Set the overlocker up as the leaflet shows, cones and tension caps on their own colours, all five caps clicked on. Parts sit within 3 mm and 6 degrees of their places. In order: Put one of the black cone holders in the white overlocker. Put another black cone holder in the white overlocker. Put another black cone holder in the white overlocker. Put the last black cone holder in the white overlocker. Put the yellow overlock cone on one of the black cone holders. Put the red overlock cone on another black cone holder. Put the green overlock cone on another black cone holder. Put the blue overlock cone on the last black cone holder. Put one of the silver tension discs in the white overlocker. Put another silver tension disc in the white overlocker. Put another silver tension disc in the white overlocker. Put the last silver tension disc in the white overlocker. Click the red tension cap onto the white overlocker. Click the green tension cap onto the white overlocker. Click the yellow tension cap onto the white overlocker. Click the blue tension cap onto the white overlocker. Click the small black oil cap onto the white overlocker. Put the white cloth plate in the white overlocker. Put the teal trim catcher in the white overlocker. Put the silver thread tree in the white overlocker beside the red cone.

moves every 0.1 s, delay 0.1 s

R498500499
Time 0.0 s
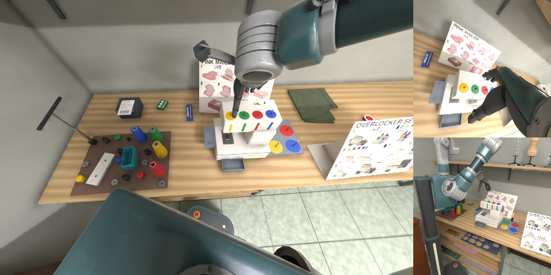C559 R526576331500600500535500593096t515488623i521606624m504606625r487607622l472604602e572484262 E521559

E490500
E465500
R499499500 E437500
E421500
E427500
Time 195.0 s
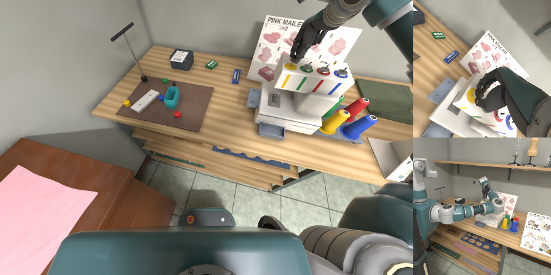C559 R576565371500600500519500598020t514528625i525563626m506561625r490542556l478541551e613546281 E500559

Ri498493498m501498500
hold
hold
hold
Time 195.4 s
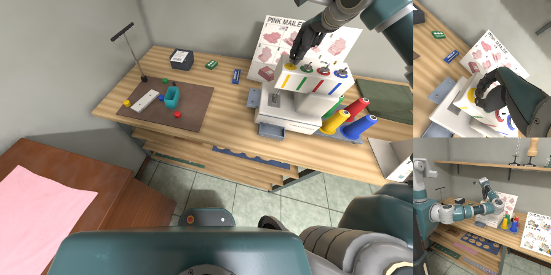C559 R576566371500600500519500598020t514528625i524563626m507562626r490542556l478541551e613547281 E500559

hold
R498499498
hold
hold
hold
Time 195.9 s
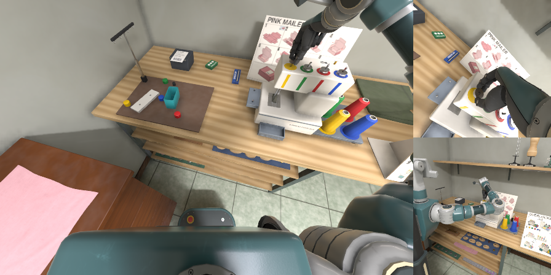C559 R576566371500600500519500598020t514528625i524563626m507562626r490542556l478541551e613547281 E500559

R499504499
R499509499
R499511499
R499508499
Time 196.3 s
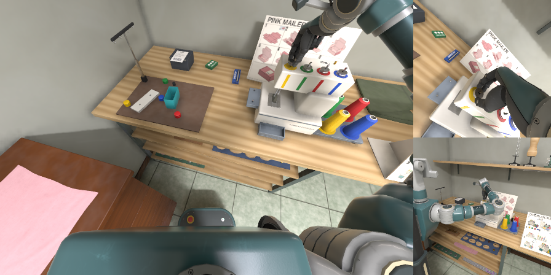C559 R576567371501600500519500598020t514528625i524563626m507562626r490542556l478541551e613547281 E500559

R499505499
R499503499
hold
hold
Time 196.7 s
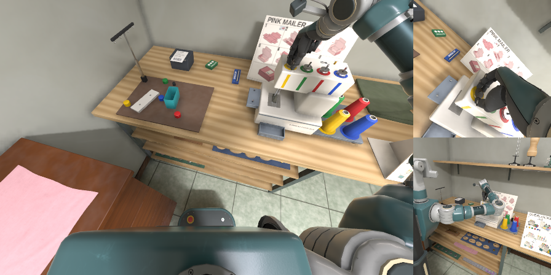C559 R576570371500600500519500598020t514527625i524563626m507562626r490542556l478541551e614548280 E500559

R499501499t501505499i499497499m500499499
R499502499t499500500i500499500m500499500
R499501499t500499500i500501500m500501500
R498498499t500498500i500502500m500502500
R496490499t500498500i500503500m500503500e499493501
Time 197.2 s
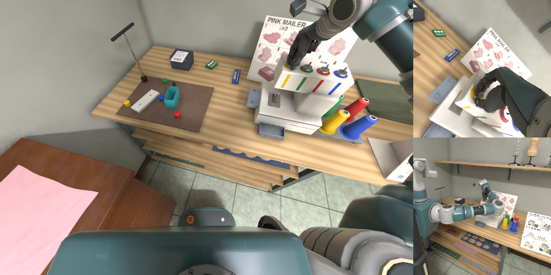C559 R576570371500600500519500598022t514526625i524563626m507562626r490542556l478541551e614548280 E500559

R491480498t500497500i500503500m500503500
R475477496500501500500t501493500i500509500m500509500r500499502l500499502
R459482496500502500500t501489499i500513499m500514499r500498506l501498505
R449494496500503500500i500512499m500513499
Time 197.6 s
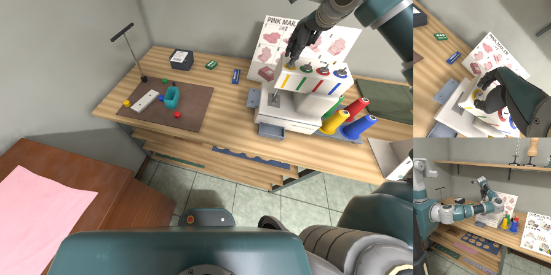C559 R570564371500600500520500598034t514521625i524570626m507569626r490542557l478541552e611545283 E500559

R446506496t500496500
R446516496500502500500i500502500r500500502l500500502
R447520497500502500500r500500502e479501523
R448522496500502500500r500500502l500500502e476503524
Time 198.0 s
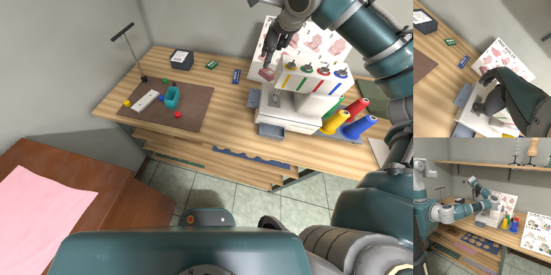C559 R548567369500600500523500597050t515514624i524579625m507580625r490540563l478539557e604545293 E500559

R449523496500502500500r500500502e476506523
R449523495500503500500r500500502l501500502
R449523495500503500500
R449523495500503500500r500500501
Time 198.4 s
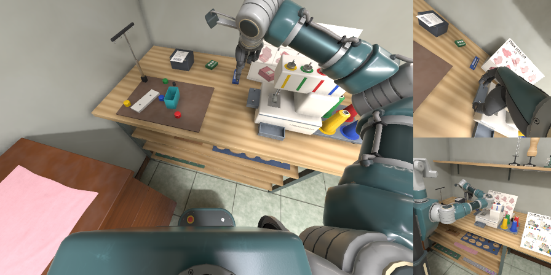C559 R527577368501600500527500596050t515515625i524579625m507580625r490540565l479539559e593546303 E500559

R449524494500503500500
R450524494500503500500e463509520
R450526495500503500500e462508518
R451527495
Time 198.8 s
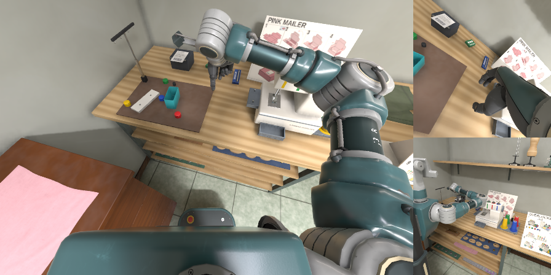C559 R506587366501600499531500595050t515515625i524579625m507580625r490540566l479539560e578551313 E500559

R452529495501502500500
R454531496
R455531496500502501500
R457531496
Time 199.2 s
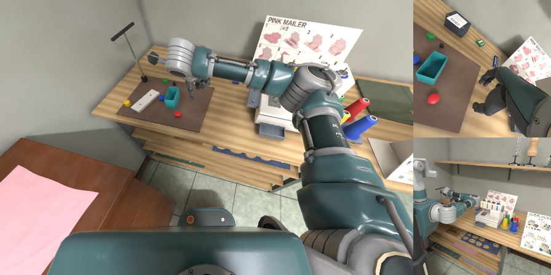C559 R487599364501600500533500594050t515515625i524579625m507580625r490540566l479539560e561556318 E500559

R460529496e464514503
R465526497e468512501
R470523497e470511500
R476521498e475510499
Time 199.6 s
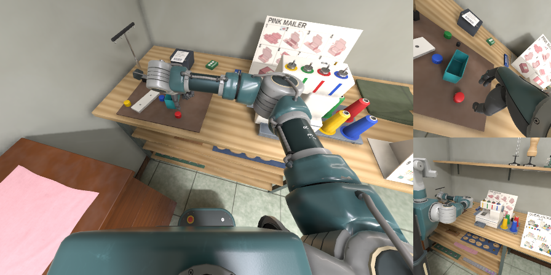C559 R471612363500600500534500594050t515515625i524579625m507580625r490540566l479539560e546562320 E500559

R481518498
R488515498
R494512498500501500500
hold
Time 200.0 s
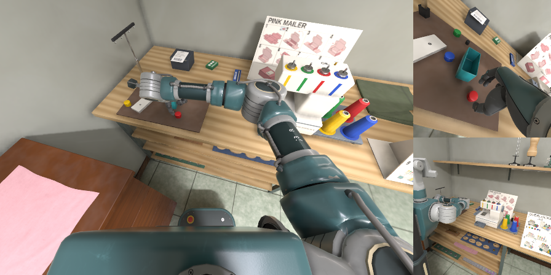C559 R465618362500600500534500594050t515515625i524579625m507580625r490540566l479539560e538566319 E500559

hold
R500499499
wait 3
R500500499
hold
hold
R501508500t500505500i500495500m500495500
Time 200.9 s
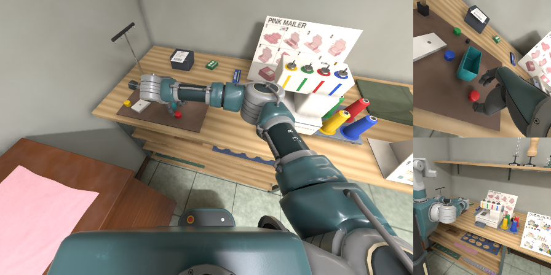C559 R465620362500600500535500594050t515515625i524579625m507580625r490540566l479539560e537567319 E500559

R502516500501499500500
R501519499t500505500i500495500
R500515499t500505500i500495500m500495501
R499510499t500504500i500495500
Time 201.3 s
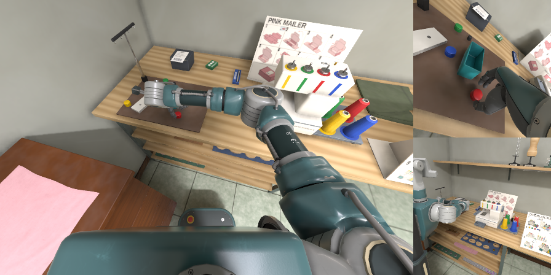C559 R465626362500600500534500594040t515520625i524574625m507575625r490540566l479539560e537570318 E500559

R500507499t500505500i500495500m500495500
R500504499t500505500i500494500m500494500
Rt500505500i500494500m500494500
Rt500505500i500494500m500494500
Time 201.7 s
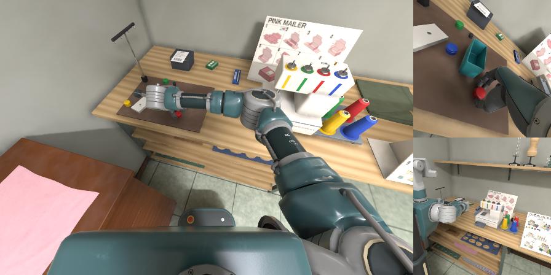C559 R465629363500600500534500594029t515525625i524568626m507569626r490540566l479539560e537572318 E500559

Rt500501500i499500500
Rt501507498i499497499m499498499
Rt501512497i499495498m499496498r500500497l500500498
hold
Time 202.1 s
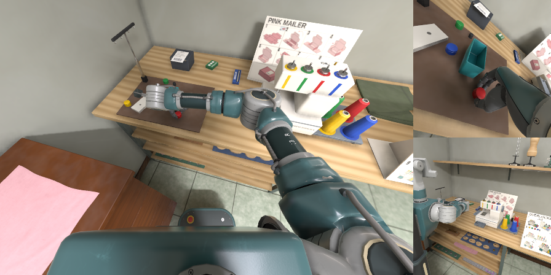C559 R465629363500600500534500594026t515525625i524566626m507566626r490540566l479539560e537572318 E500559

Rr500500497l501500497
Rt501510498r500500497l501501497
hold
R500498499r500500497l500500498
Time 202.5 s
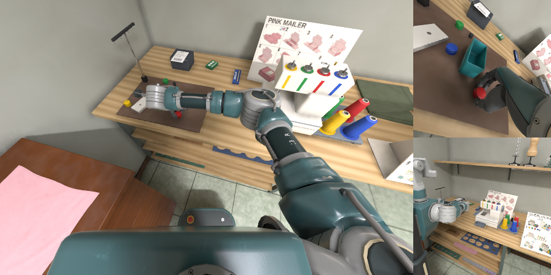C559 R465629363500600500534500594025t515526625i524566625m506566626r490540562l479540556e537572318 E500559

R502488499r500501497l500500498
R505477499e507485504
R516466499r500501497l500501498
R528461498
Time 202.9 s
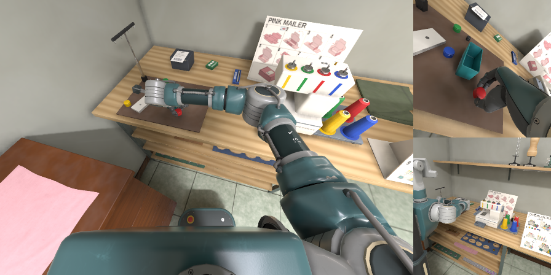C559 R467622363500600501534499594025t515526625i524566625m506566626r490541559l479540553e539569319 E500559

R538460498
R542462498t500511497i499494499r500501499l500501498
R545465500t501513497m500495498e542481496
R548469501t501514496i499493498m500494497e543481493
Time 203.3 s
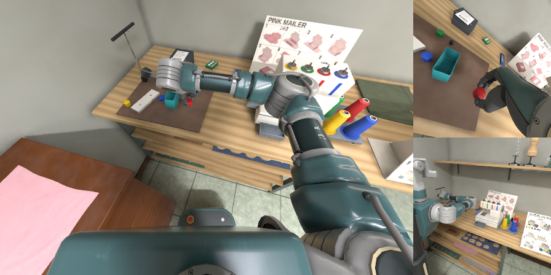C559 R480608362500600501534499594025t515526625i524566625m506566626r490542557l478541552e553562319 E500559

R550472501r499501499
R550474501m500494498
R550475501500501499500
R550475502
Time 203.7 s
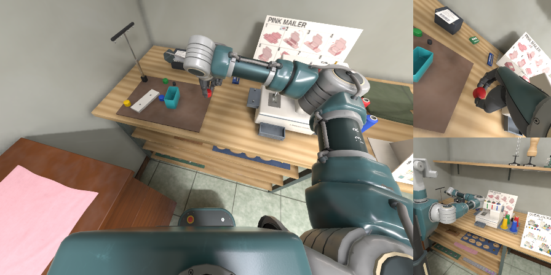C559 R501596363500600500534500594024t514527624i524565625m506565625r490543556l478542551e572555315 E500559

R550474501e540487479
R550473501e538487478
R549472500e536488475
R548471500e532488475
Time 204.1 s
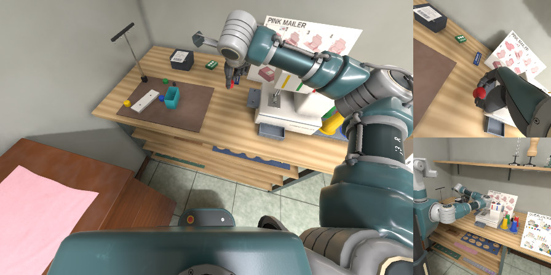C559 R522586364500600500535499594024t514527624i524566625m506566625r489543556l478542551e589551306 E500559

R548469499
R548469499
R548470498
R548471497
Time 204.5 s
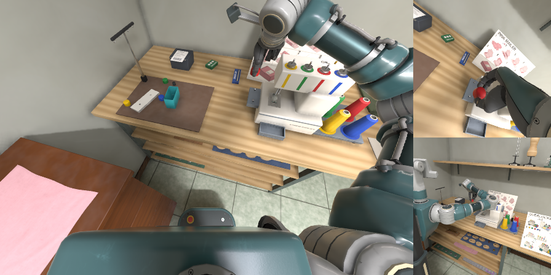C559 R546571365500600500535500594024t514527624i524566625m506566625r489543556l478542551e601545296 E500559

R549473496
R550475495e520493473
R552479495
R552482496
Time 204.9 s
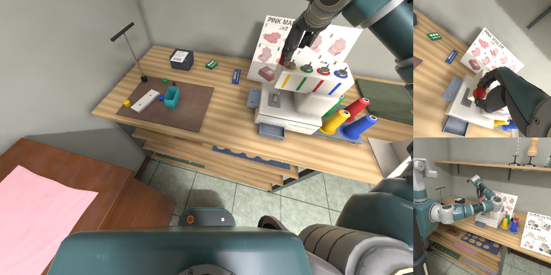C559 R567561363500600500535500594024t514527624i524566625m506566625r489543556l478542551e610544285 E500559

R552489497
R550493498
R545497499
R539500500
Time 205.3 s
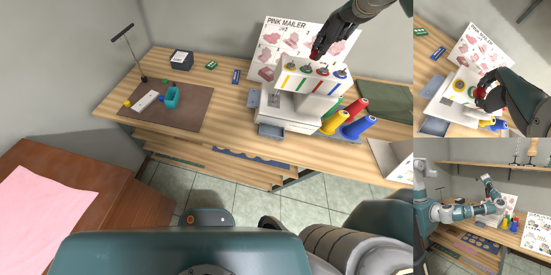C559 R589557363500600500535500594024t514527624i524566625m506566625r489543556l478542551e616544275 E500559

R531503500
R524505499
R514507499
R507508499
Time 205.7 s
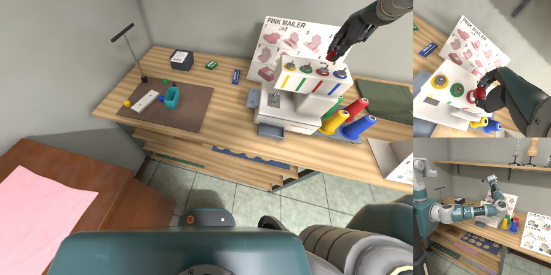C559 R601559363500600500535500594024t514527624i524566625m506566625r489543556l478542551e619546270 E500559

R501506499
hold
hold
R499499499
hold
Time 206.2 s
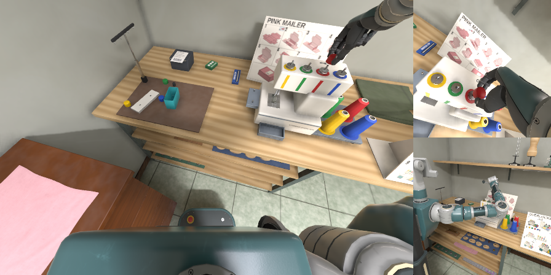C559 R602561363500600500535500594024t514527624i524566625m506566625r489543556l478542551e619547269 E500559

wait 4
R498499499
hold
hold
hold
R498501499
R498503499
R498505499
R498506499
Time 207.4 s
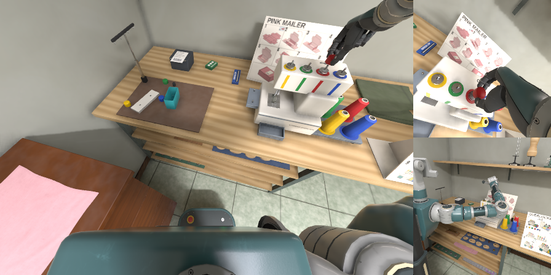C559 R602562363500600500535500594024t514527624i524566625m506566625r489543556l478542551e619547269 E500559

R499506499
R499505499
R499505498
R498504498
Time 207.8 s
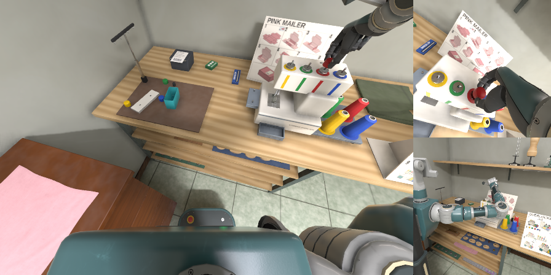C559 R602564364500600500535500594024t514527624i524566625m506566625r489543556l478542551e620548268 E500559

R499502499
hold
hold
hold
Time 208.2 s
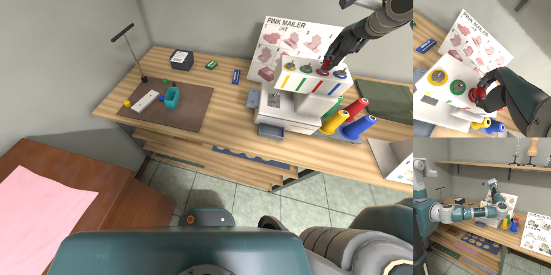C559 R602566363500600500535500594024t514527624i524566625m506566625r489543556l478542551e620548267 E500559

R498500499t500506499i499496499m500497499
R498501499t500501500i500499500m500499500
R499500499t500499500i500501500m500501500
R499497499t500499500i500502500m500502500
R499493499t500498500i500503500m500503500
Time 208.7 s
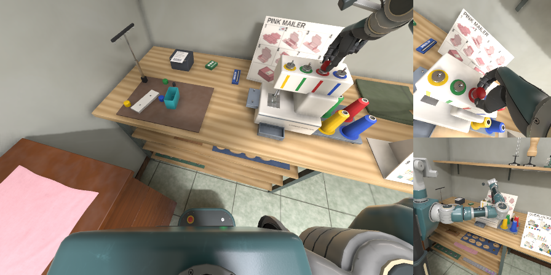C559 R602566364500600500535500594027t514525625i524567626m506567626r489543556l478542551e620548267 E500559

R499490499t500498500i500503500m500503500e499495501
R499487500t501492500i500508500m500508500r500499504l500499503
R500486503t501492500i500509500m500509500
R504489512r500498507l501498506
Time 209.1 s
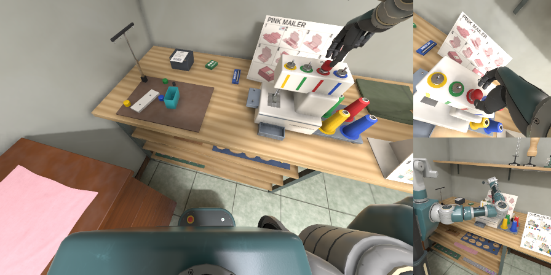C559 R602561364500600500535500594038t514520625i524573626m506573626r490542558l478541552e619546268 E500559

R507494520l501499504
R506499518r500501503l500500503
R503502510r500500502l500500502
R501505503r500500502
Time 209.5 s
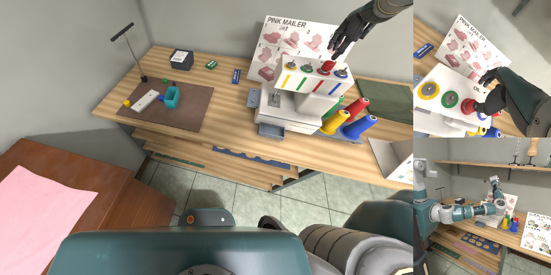C559 R605560370500600500535500594047t515516624i524578626m506578626r490541563l478540557e617545274 E500559

R499508500
R499511499l501500501
R499512499r500499501l501500501
R499517499
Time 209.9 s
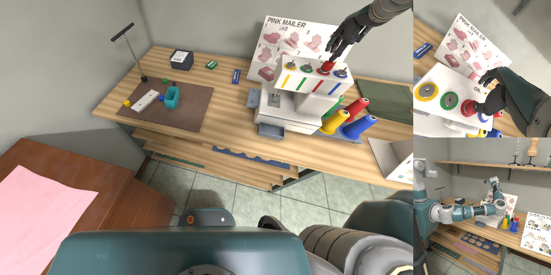C559 R605562372500600501535499594047t515516624i524578626m506578626r490541565l478539559e617546275 E500559

R500521500
R501521500
R501519500t501498501
R501513501
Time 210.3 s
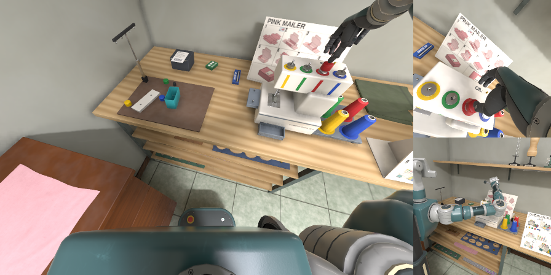C559 R605563372499600500535500594045t515518623i524578626m506578626r490540566l479539559e618546276 E500559

R501505502t501496502
R500497501t501495502
R499492498
R495490490
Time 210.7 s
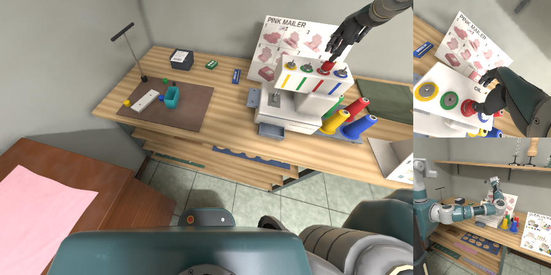C559 R605562372499600499535501594049t516514625i524578626m506578626r490540566l479539559e616546275 E500559

R492492481t499501500
R491498478t499502499
R492503482
R495503490
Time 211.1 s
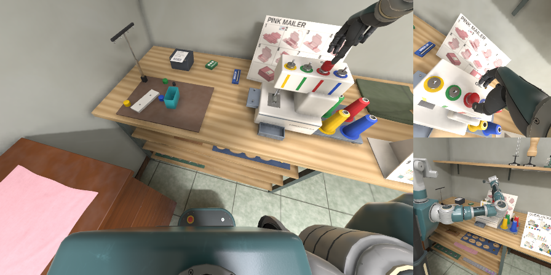C559 R603560365500600500535499594048t515515625i524578626m506578626r490540566l479539559e618546271 E500559

hold
hold
hold
R499506499t500503500i500497500m500497500e502500495
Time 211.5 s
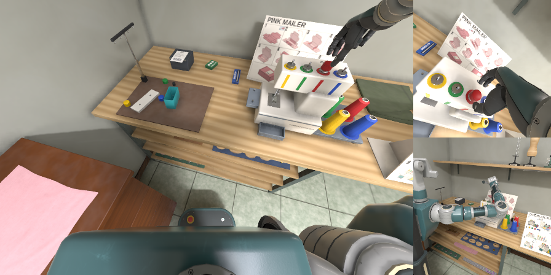C559 R602561364500600500535500594048t515515624i524578626m506578626r490540566l479539559e619546269 E500559

R499512499t500505500i500494500m500494500e502500495
R499513498
R499509498t500504500i500494500m500494500
R498504499t500504500i500494500m500494500
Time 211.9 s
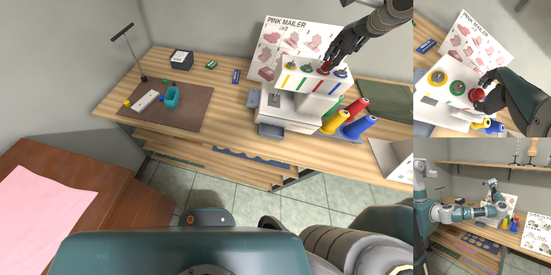C559 R602565364500600500535500594038t515519624i524572626m506573626r490540566l479539559e620546267 E500559

Rt500504500i500494500m500494500
Rt500504500i500494500m500494500
R499500499t500504500i500494500m500494500
Rt500505500i500494500m500499500
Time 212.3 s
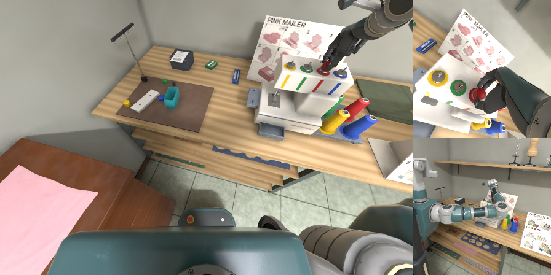C559 R602566364500600500535500594028t515523625i524565626m506566626r490540566l479539559e620547267 E500559

Rt500503499i499498499m500498498
R499498498t500508498i499497498m500496497r500500498l500500499
R499496498t501510498i499495498m500494498r500500497l500500497
R499495499t500508499i499495499m500495499
R499494499t500508498r500500497l501501498
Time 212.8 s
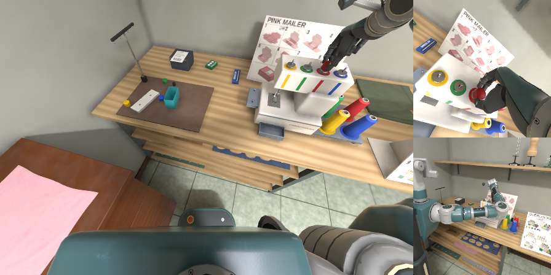C559 R602566364500600500535500594026t515525624i524565625m506566625r490540565l479539559e620547267 E500559

Rt500510498m500494498r500500497l501501498
Rt501512497i499494498l501501498
Rr500500497l500500498
Rt500511497l500500498
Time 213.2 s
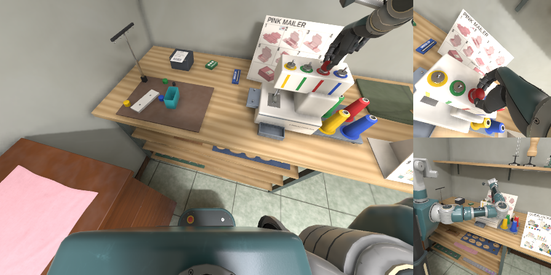C559 R602565364500600500535500594025t516525624i524564625m507565626r490540560l479540554e620547267 E500559

Rr500501497l500500498
hold
Rt500508498i500496499m500496498
R498499499t500503500i500499500m500499500r500500501
R498500499t500499500i500501500m500501500r500499501l500500501
Rt500499500i500502500m500502500r500499501
R499497499t500498500i500502500m500502500
R498489499t500498500i500502500m500502500
